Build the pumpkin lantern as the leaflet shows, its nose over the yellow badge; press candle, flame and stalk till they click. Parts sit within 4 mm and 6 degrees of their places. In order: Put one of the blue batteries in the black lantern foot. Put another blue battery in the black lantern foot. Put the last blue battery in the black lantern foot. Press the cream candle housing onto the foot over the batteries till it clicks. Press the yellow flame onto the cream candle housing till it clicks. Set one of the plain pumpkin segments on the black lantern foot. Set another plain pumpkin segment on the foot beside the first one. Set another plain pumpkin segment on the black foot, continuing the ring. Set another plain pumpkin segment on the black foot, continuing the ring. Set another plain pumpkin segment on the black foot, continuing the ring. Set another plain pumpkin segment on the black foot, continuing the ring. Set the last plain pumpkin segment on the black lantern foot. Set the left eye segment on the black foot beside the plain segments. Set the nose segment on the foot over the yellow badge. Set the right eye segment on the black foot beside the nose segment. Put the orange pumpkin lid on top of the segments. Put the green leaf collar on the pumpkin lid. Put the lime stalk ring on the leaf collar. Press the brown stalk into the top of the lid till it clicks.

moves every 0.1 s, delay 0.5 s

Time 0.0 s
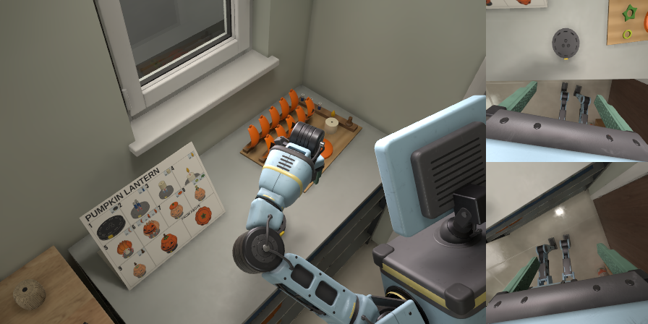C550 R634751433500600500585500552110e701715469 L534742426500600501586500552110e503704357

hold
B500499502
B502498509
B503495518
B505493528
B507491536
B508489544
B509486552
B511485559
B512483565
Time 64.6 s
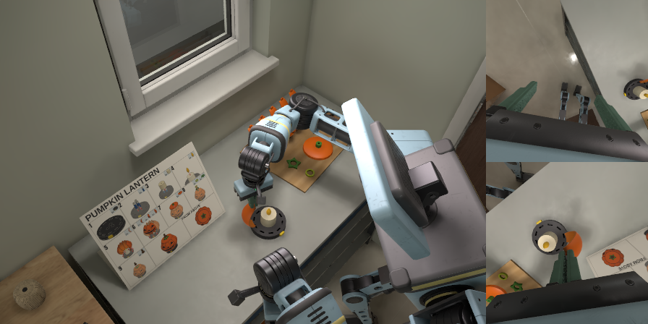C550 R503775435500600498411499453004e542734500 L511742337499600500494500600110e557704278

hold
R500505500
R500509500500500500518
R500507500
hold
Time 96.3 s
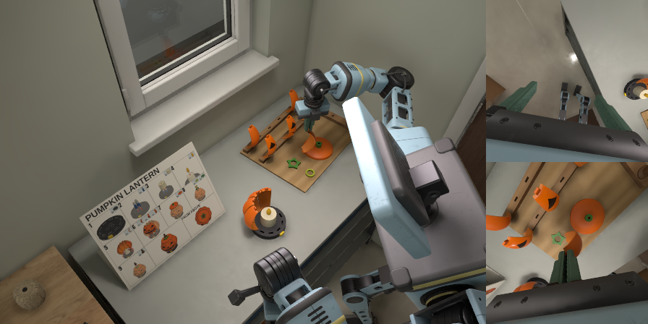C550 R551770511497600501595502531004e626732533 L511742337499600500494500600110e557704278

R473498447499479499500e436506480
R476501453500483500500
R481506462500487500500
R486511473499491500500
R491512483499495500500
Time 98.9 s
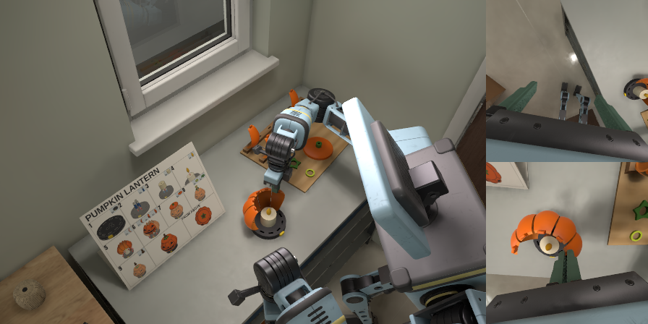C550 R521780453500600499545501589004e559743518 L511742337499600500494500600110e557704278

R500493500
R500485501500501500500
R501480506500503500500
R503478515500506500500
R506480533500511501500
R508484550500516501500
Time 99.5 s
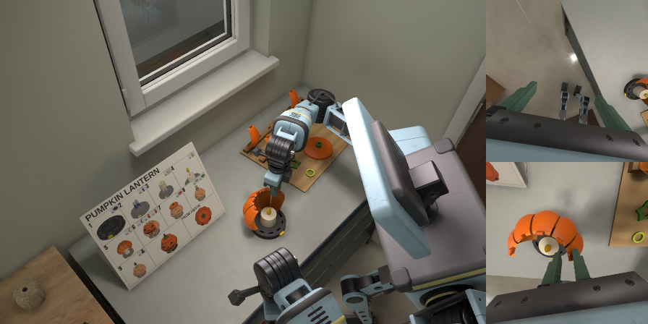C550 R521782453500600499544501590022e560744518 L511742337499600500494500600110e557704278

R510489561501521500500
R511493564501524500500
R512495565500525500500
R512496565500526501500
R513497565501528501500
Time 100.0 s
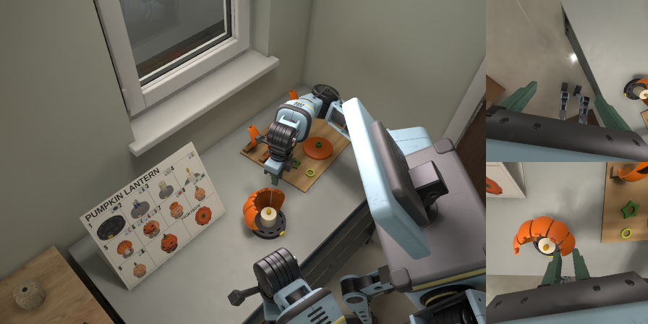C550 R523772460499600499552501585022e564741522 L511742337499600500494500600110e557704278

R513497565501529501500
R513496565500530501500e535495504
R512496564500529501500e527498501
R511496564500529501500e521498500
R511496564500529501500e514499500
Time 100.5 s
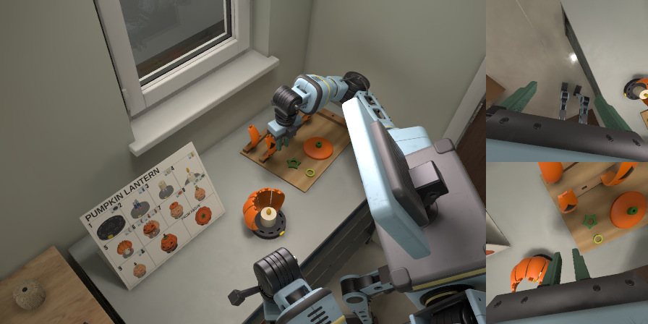C550 R528768494498600499584502555022e592737533 L511742337499600500494500600110e557704278

R511496565501528501500
R510497566501527501500
R509500565500525501500
R508503563500523501500
R508508557501519501500
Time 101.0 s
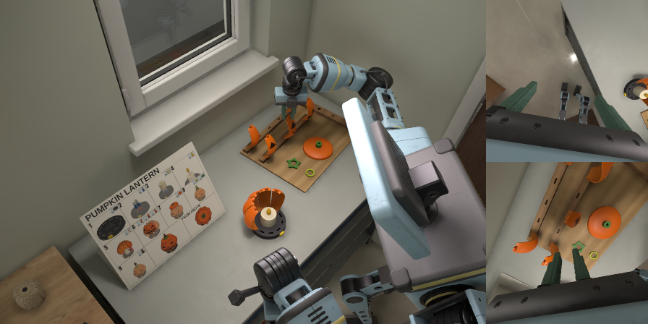C550 R535766529496600500600504502022e610734535 L511742337499600500494500600110e557704278

R506512548501515501500
R503518533501511500500
R501522519501508500500
R499519509
R500513503
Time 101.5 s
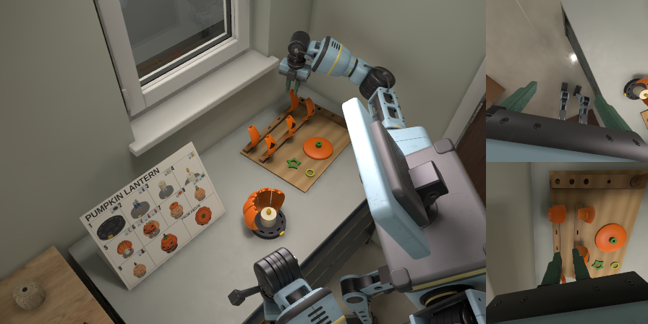C550 R540765565495600500589505454022e610734535 L511741337499600500494500600110e557704278

R499507499
R499502499
hold
hold
R500505500
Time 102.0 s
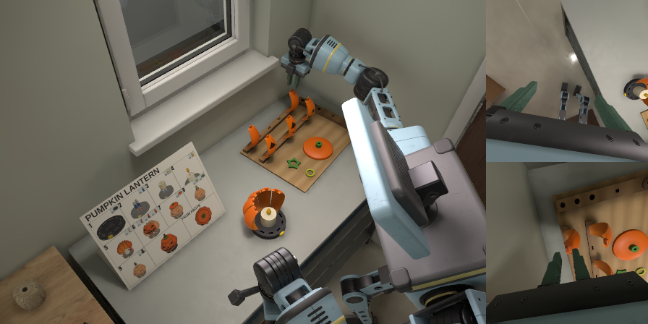C550 R542774581494600502578506437022e606734535 L511742337499600500494500600110e557704278

R500510500
R500512500
R500509500500500500478
R500505500
hold
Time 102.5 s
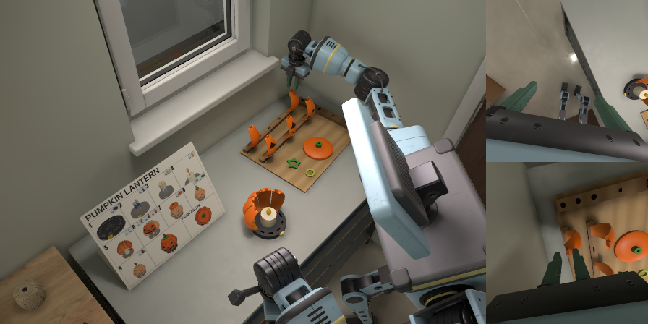C550 R542776581494600502578506438022e606734535 L511742337499600500494500600110e557704278

hold
R500500500
hold
hold
hold
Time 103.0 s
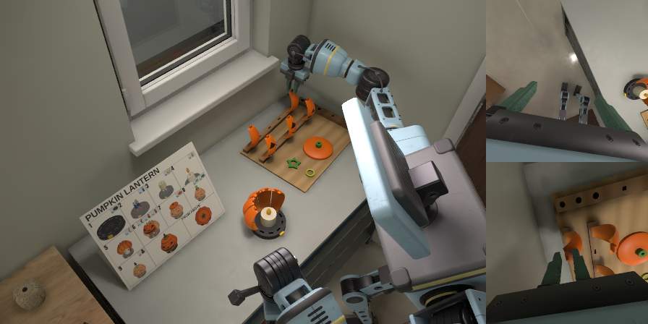C550 R542781581494600502578506438022e607734535 L511742337499600500494500600110e557704278

R500499500
R500494500
R500486499
R501479498
R502475494
R504470482e510500500
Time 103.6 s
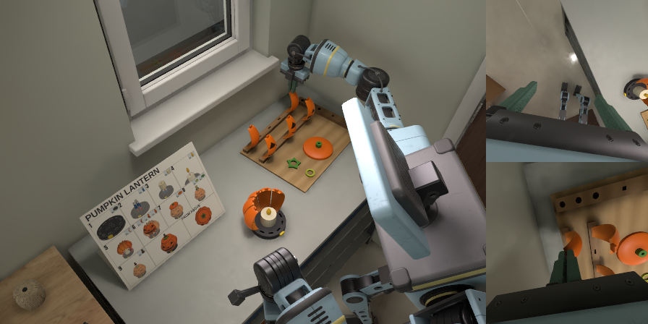C550 R542781581494600502578506438004e607734535 L511742337499600500494500600110e557704278

R507468469e517499500
R510473457e525499499
R511481449499498500500
R511488443499493500500e531489496
R511493439499488499500e530480494
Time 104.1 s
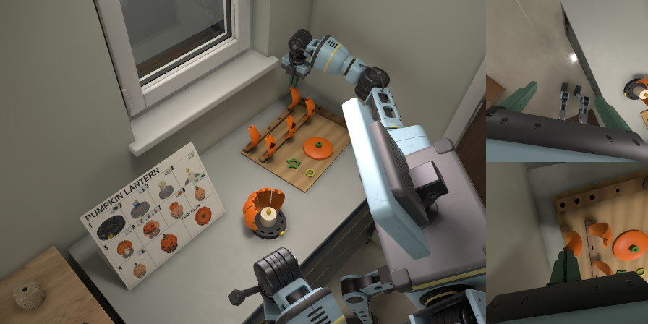C550 R542774580494600502578506438004e607734535 L511742337499600500494500600110e557704278

R510498435499485498500e527474492
R508503434499483499500e519480493
R505508434499481499500
R502513435499480499500
R498517436499479498500
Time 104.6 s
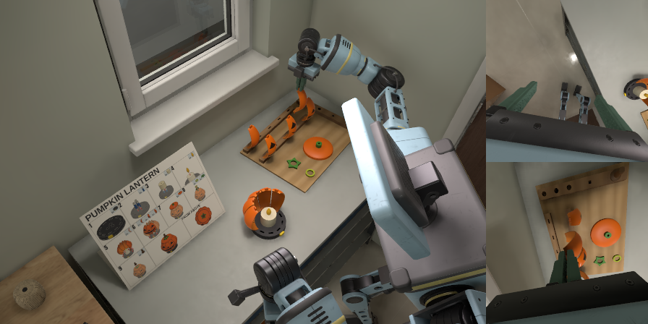C550 R548760557494600503581507442004e620732534 L511741337499600500494500600110e557704278

R495519436499478498500
R491518436499478498500e465513508
R487515436498478499500e452520508
R484510437498478499500
R482505437499479499500
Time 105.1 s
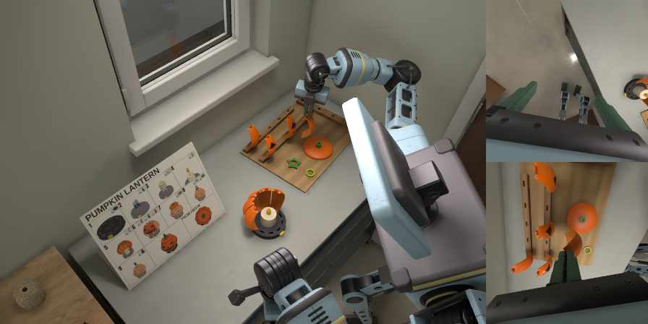C550 R552762522496600502595505470004e629724531 L511741337499600500494500600110e557704278

R481501437499481499500
R480498438499482499500e417526479
R480499444499484499500e426518472
R481501451500487500500e441505472
R483505463499491500500e461497478
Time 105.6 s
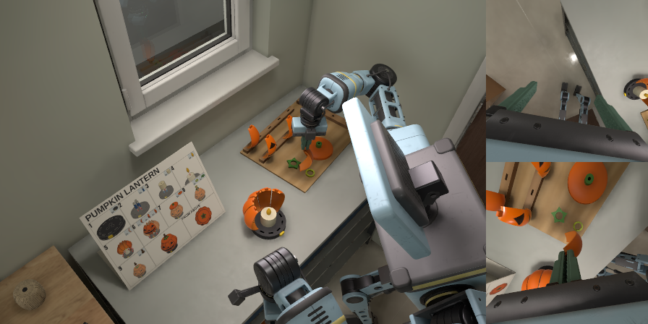C550 R547770488498600500599502511004e607732534 L511741337499600500494500600110e557704278

R484508474499494500500e474497483
R488510485499496500500
R493510494
R497506499
hold
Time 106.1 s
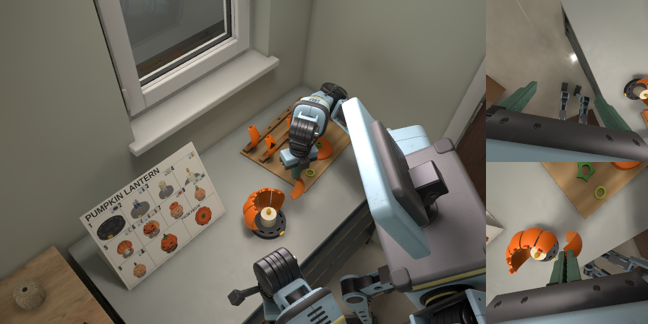C550 R537770458500600500591500541004e567743523 L511742337499600500494500600110e557704278

hold
hold
R495502497
R491504495
R490507494
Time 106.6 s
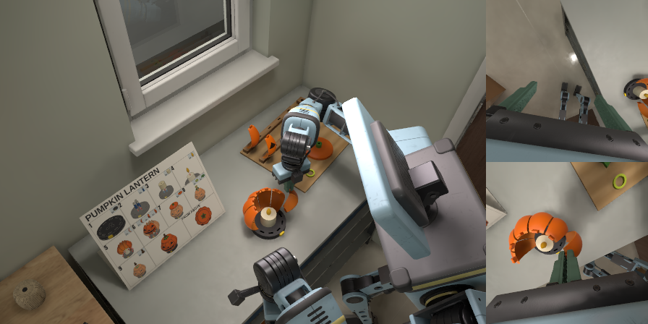C550 R531775450500600499588501547004e560743519 L511742337499600500494500600110e557704278

R491509495
R494510498
R498508499
R500505500
hold
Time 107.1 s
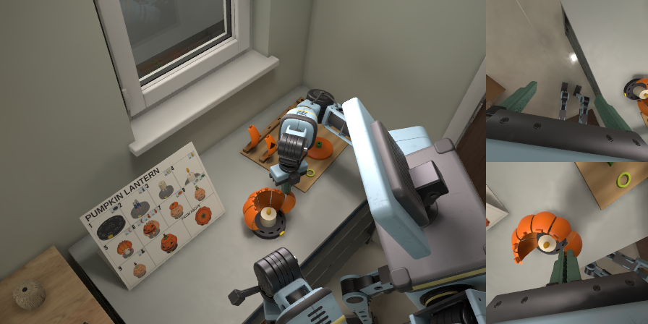C550 R529776448500600499588501547004e558744517 L511742337499600500494500600110e557704278

hold
hold
R500504500
R500508500500500500518
R500507500
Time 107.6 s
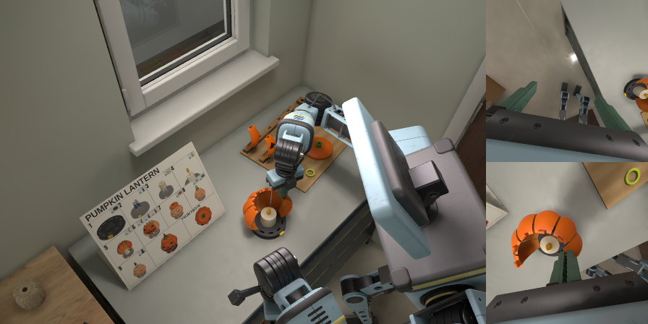C550 R527780448500600499588501547004e557746516 L511742337499600500494500600110e557704278

hold
hold
R500499500
R500493500
R500485501
R498480506500503500500
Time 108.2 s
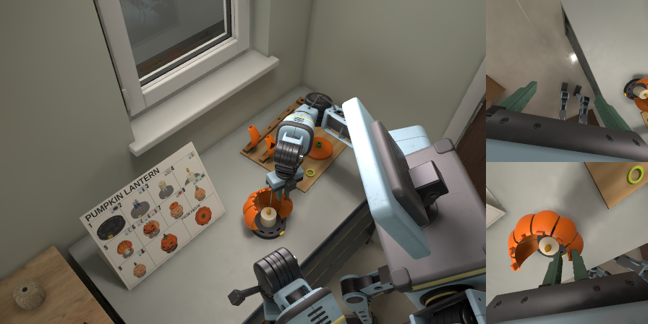C550 R527782448500600499588501547022e557747516 L511742337499600500494500600110e557704278

R496478514500506500500e508483508
R491479531500512501500e520480516
R485482547500517501500e528487520
R483487557500521500500e531492519
R481491561501525500500
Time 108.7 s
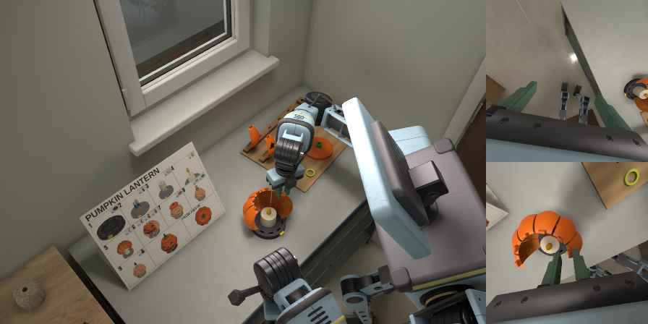C550 R527778448500600499589501546022e557746516 L511742337499600500494500600110e557704278

R481494563501527501500
R482495563501528501500
R481495563501528502500
R480497562501528502500
R479498561501526501500
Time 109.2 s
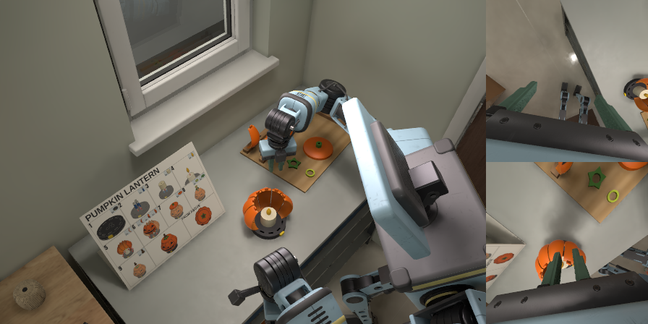C550 R520768470499600499598502519022e568739524 L511741337499600500494500600110e557704278

R479500560501524501500
R480505553500520502500
R483511544500516501500
R488517530501512501500
R493522517501508501500
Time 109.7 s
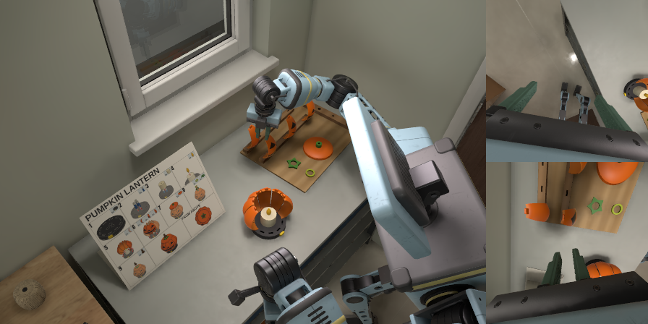C550 R509766504496600500594503467022e579738529 L511742337499600500494500600110e557704278

R496520507
R498514502
hold
R500502499
hold
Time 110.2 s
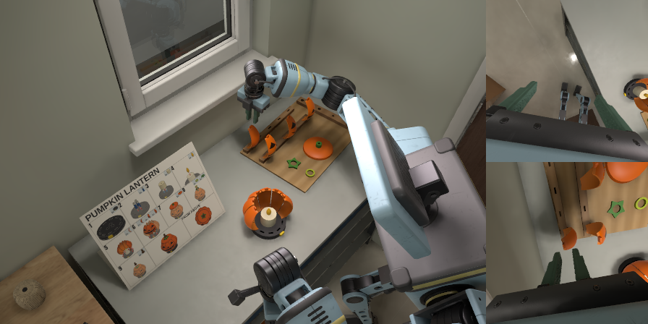C550 R501771527495600500579504439022e577739528 L511742337499600500494500600110e557704278

hold
R500505500
R501510500501500500500
R500511500
R500509500500500500478
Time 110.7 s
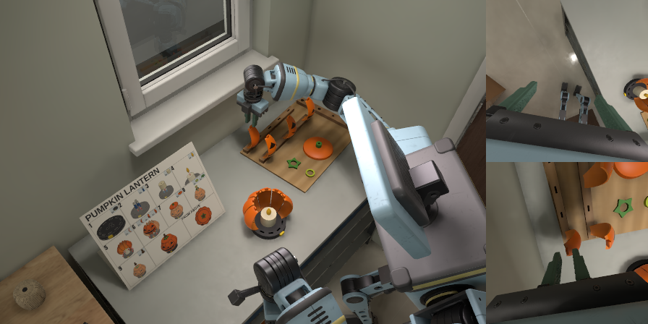C550 R500776528495600501578505438022e578740529 L511742337499600500494500600110e557704278

R500505500
R500502500
hold
R500499500
R500494499
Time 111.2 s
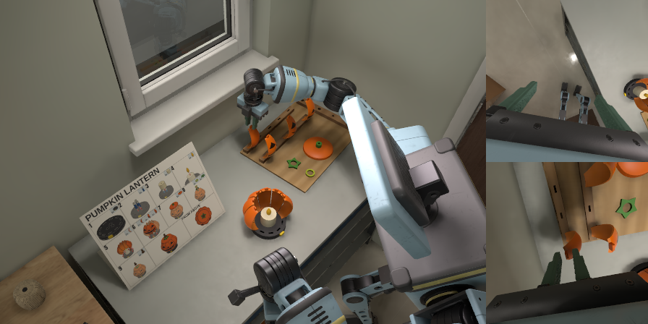C550 R500779528495600502578505438020e578741529 L511742337499600500494500600110e557704278

R500487499
R500480496500502501500e498493500
R498478491500503501500e494493498
R492480477500506500500e485496494
R485486461499510499500e478497490
R481491447499514500500
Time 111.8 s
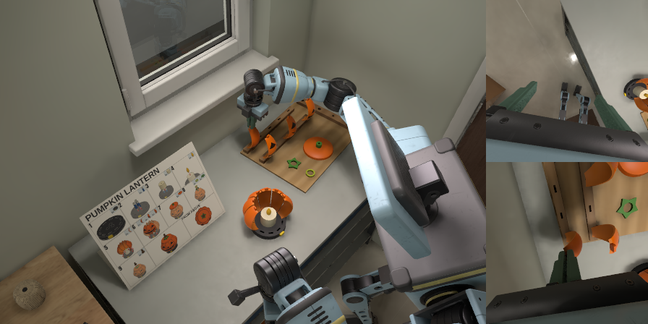C550 R500779528495600501578505438004e578741529 L511742337499600500494500600110e557704278

R479495439499518500500
R480498435499520500500
R482499434499521500500
R484499435498522500500e467494475
R485499434498523500500e470489474
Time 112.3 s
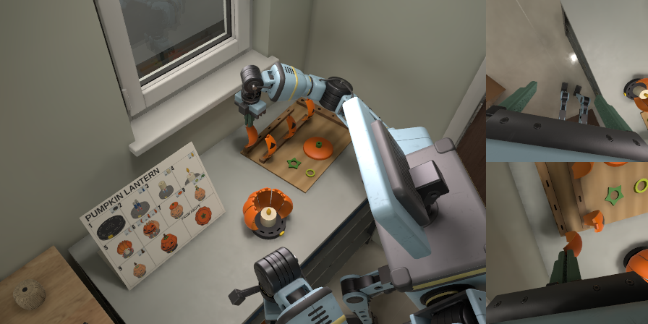C550 R497769518495600501572505431004e573738526 L511742337499600500494500600110e557704278

R488498434498524500500e470486471
R491498433498524500500e470490468
R494498433499524500500e472491466
R497498433499524499500e475487464
R502496434499523500500e478487465
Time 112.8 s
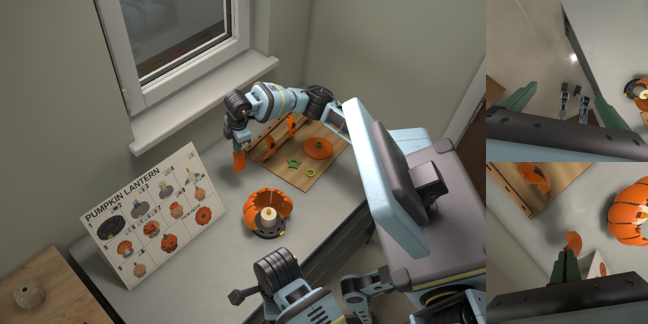C550 R487768483496600501542502409004e555738515 L511742337499600500494500600110e557704278

R509498437499521500500
R521500447499518499500
R529495460498516500500
R539503478499514500500
R542508492499512499500
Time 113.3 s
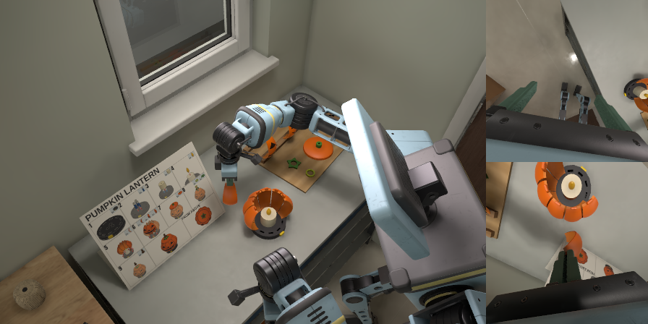C550 R483767447499600500499500400004e539731497 L511741337499600500494500600110e557703278

R536513503499510499500
R526517510500508499500
R515515511
R506511509
R502506504
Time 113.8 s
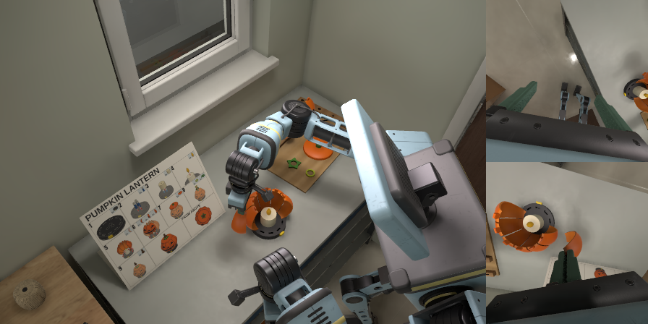C550 R496766422499600499467499406004e534730488 L511741337499600500494500600110e557704278

hold
R500500500
hold
R500500501
R502502505500501500500
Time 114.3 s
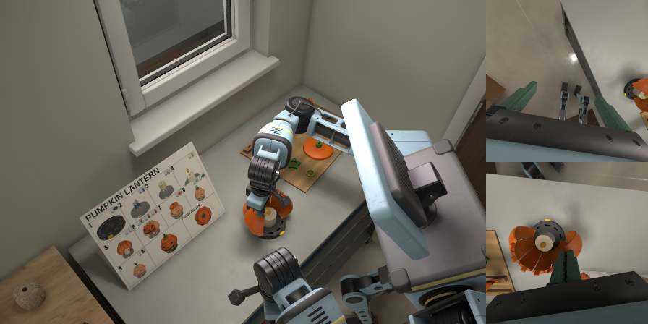C550 R508774426500600499456499410004e538734496 L511741337499600500494500600110e557704278

R505504509
R505507510
R504509509
R503510505
R501509502
hold
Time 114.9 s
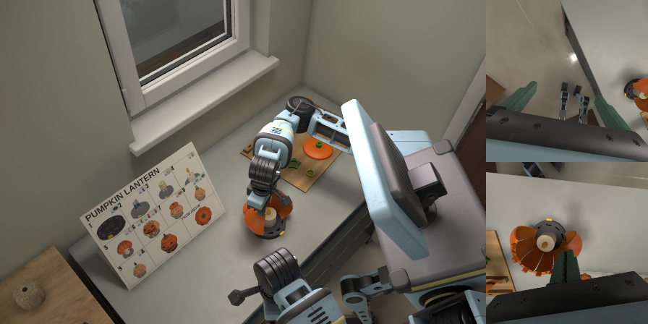C550 R509775427500600499456499410004e539734497 L511742337499600500494500600110e557704278

hold
R500500500
hold
R500501500
R500505500
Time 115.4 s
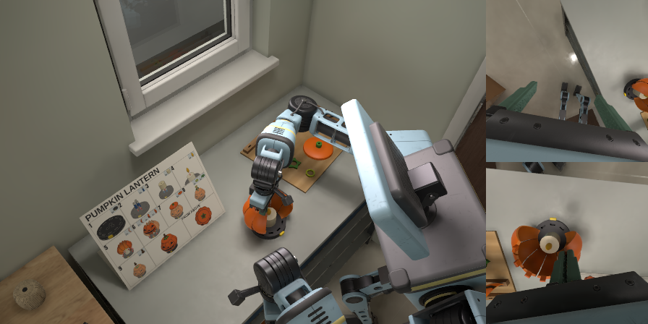C550 R510779430500600499455499410004e541737501 L511742337499600500494500600110e557704278

R500509500500500500518
hold
R500502500
hold
R500499500
R500492500
R500485501500499500500
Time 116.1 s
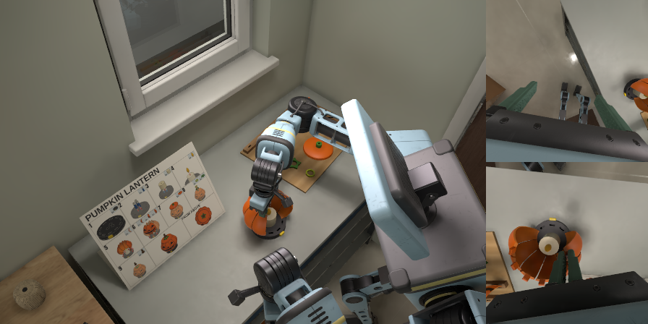C550 R510782430500600499455499410013e541738501 L511742337499600500494500600110e557704278

R501480506500497500500
R504478515500495500500
R508480532500490500500
R511486549501486500500
R514492559501482500500
R515497563501479500500
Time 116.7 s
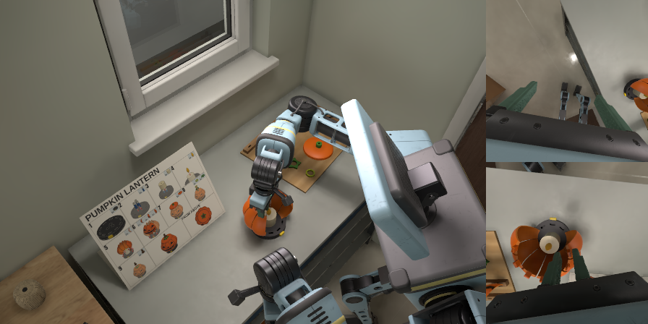C550 R510779431500600499456499410022e541737501 L511742337499600500494500600110e557704278

R515500564501478500500e551503537
R516501565501476500500e555501533
R516501564501475500500
R517500564501474501500
R517499564501474500500
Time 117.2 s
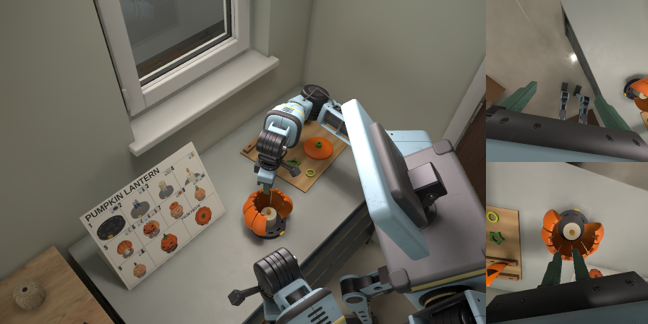C550 R515770450499600500476499403022e554735514 L511742337499600500494500600110e557704278

R517496564502474500500
R516495564502475500500
R516495564502476500500
R516496563501477500500
R516498560501479500500e527503502
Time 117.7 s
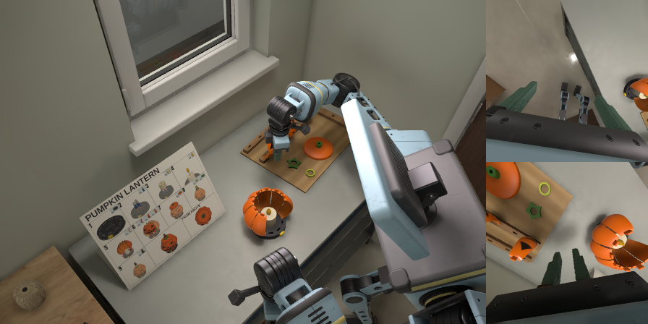C550 R523770485497600500521500402022e583737531 L511741337499600500494500600110e557704278

R514502554502483500500
R511507545502487500500
R508513531501490500500
R505516518501493500500
R502515509
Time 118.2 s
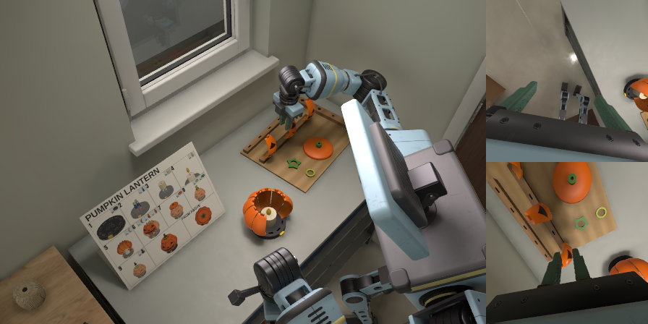C550 R532768520496600501561503421022e606737535 L511742337499600500494500600110e557704278

R500512503
R499507500500500500500
hold
R500500499
hold
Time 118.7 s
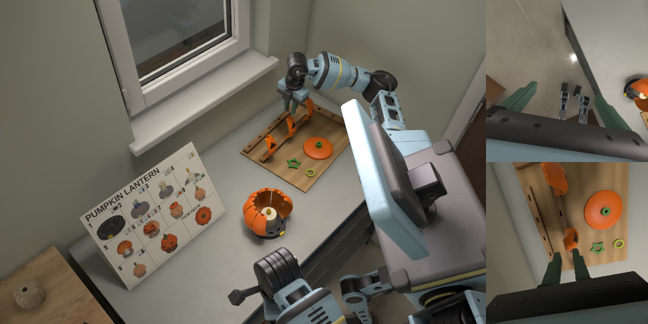C550 R537773541495600502578505437022e614738534 L511741337499600500494500600110e557704278

R500501500
R500505500
R500510500
R500511500
R499509501499500501478
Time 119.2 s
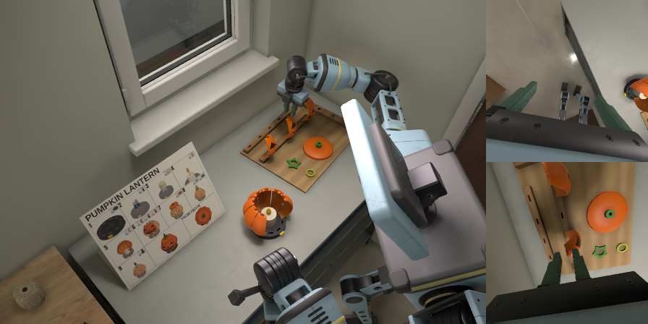C550 R537776542495600502578505438022e615738534 L511742337499600500494500600110e557704278

R500505500
R500502500500500500500
hold
R500499500
R500494500
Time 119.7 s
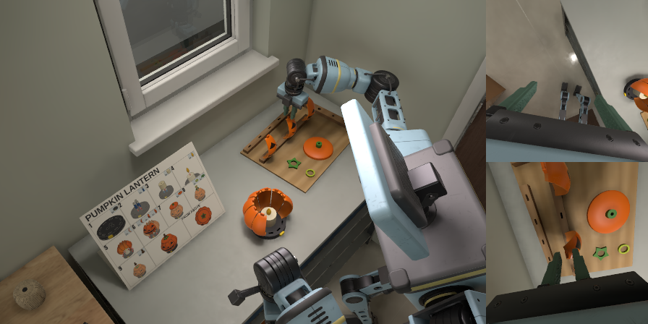C550 R537779541495600502578505438022e616737534 L511742337499600500494500600110e557704278

R501487500
R501481497
R501479492
R501480479500501500500e496504501
R502483464500503500500
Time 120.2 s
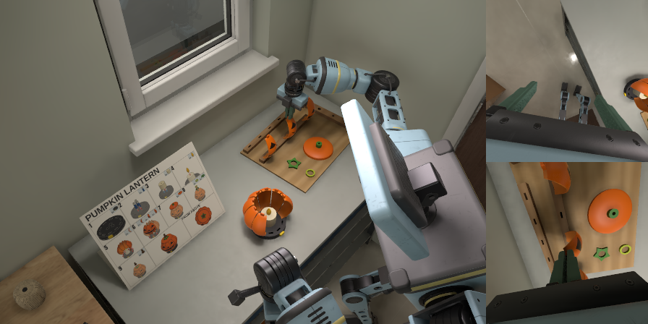C550 R537780541495600501578505438004e616737534 L511742337499600500494500600110e557704278

R502487450500505499500
R503491440499508499500
R503494435498511500500
R504497434498512500500
R505498434498513499500
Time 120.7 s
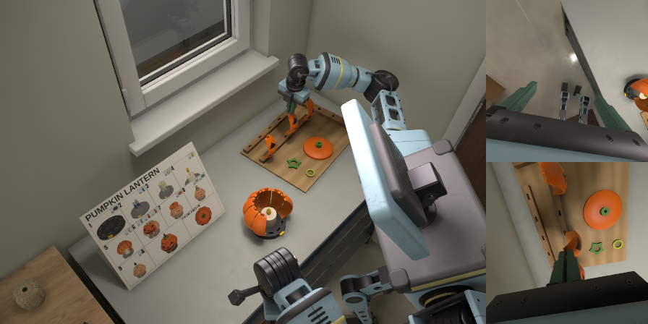C550 R538771537494600501578505437004e615738534 L511741337499600500494500600110e557704278

R506497435498514499500
R507496435498514499500
R508496434498514499500
R508495434499515499500e445493488 Le500500500
R507494434499515499500e440488481
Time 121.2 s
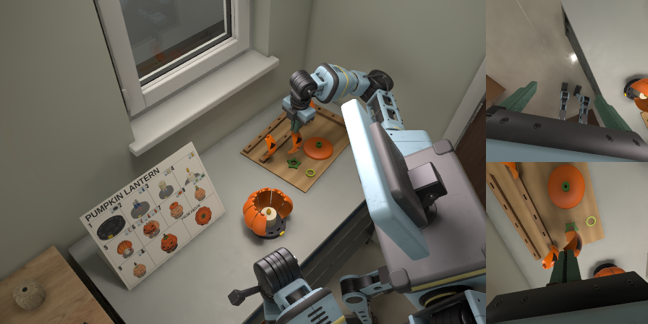C550 R540767506495600502567504426004e609737535 L511742337499600500494500600110e557704278

R503493434498514499500
R498494434498513499500
R489496436498512499500
R479499441499511499500e444489455
R470504450499509499500e456492457
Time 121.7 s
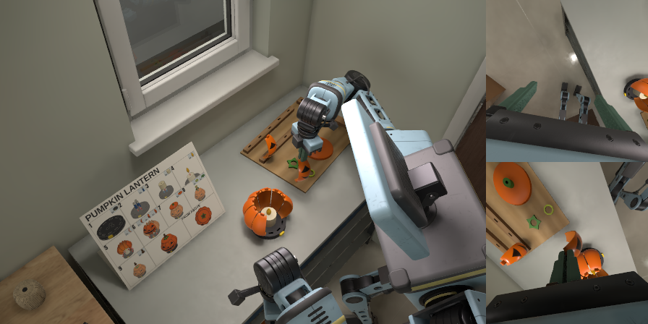C550 R544765471498600501545502411004e586735531 L511741337499600500494500600110e557704278

R464508459499506500500
R460513469
R461517479
R468520490
R477521500
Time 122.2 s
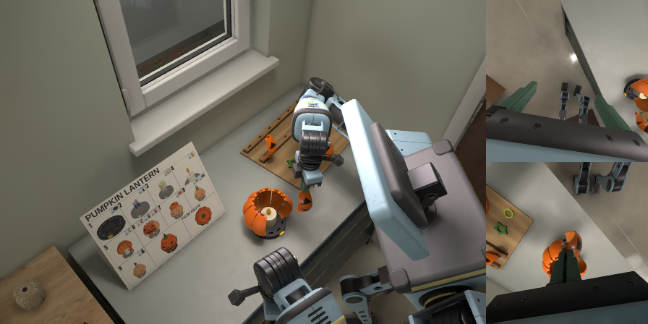C550 R541762438500600500523500403004e552728511 L511742337499600500494500600110e557704278

R488517506
R495511507
R499505504
R500501501500501500500
R500500500
